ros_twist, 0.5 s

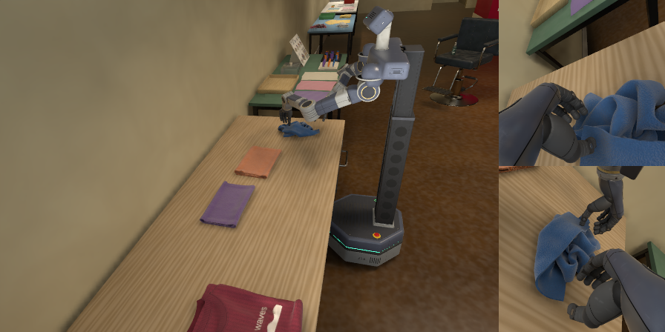R 350 -138 906, 0 0 -100, 100 -1 0, 38, tips 15 20 124, 21 73 125, 4 74 125, -12 74 121, -28 76 109. L 551 -117 883, -3 5 -100, -37 93 5, 37, tips 15 -21 124, 21 -73 126, 4 -73 125, -13 -74 122, -28 -76 109. Base. Camera 145 1799 1801, 30 -79 -54, -95 -30 -9

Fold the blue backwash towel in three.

right_twist: {linear: {x: 0.000, y: 0.000, z: 0.000}, angular: {x: 0.00, y: 0.00, z: 0.00}}
right_gripper: {position: 0.038}
right_thumb: {thumb_x: 0.000, thumb_y: 0.000, thumb_z: 0.000}
right_index: {index_x: 0.000, index_y: 0.000, index_z: 0.000}
right_middle: {middle_x: 0.000, middle_y: 0.000, middle_z: 0.000}
right_ring: {ring_x: 0.000, ring_y: 0.000, ring_z: 0.000}
right_little: {little_x: 0.000, little_y: 0.000, little_z: 0.000}
left_twist: {linear: {x: -0.001, y: 0.007, z: 0.001}, angular: {x: 0.00, y: 0.00, z: 0.00}}
left_gripper: {position: 0.017}
left_thumb: {thumb_x: 0.000, thumb_y: -0.022, thumb_z: 0.000}
left_index: {index_x: 0.000, index_y: 0.017, index_z: -0.001}
left_middle: {middle_x: 0.000, middle_y: 0.022, middle_z: 0.000}
left_ring: {ring_x: 0.000, ring_y: 0.015, ring_z: -0.002}
left_little: {little_x: 0.002, little_y: 0.012, little_z: 0.000}
cmd_vel: {linear: {x: 0.000, y: 0.000}, angular: {z: 0.000}}
